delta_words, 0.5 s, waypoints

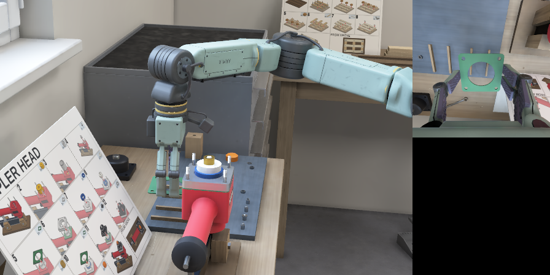R -60 545 1226, 0 100 0, -6 0 -100, 83. Base. Camera 628, 1 34 94, 100 -3 0

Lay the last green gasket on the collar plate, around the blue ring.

R right 32 up 141 near 63 cw 3 close 8 B500500500
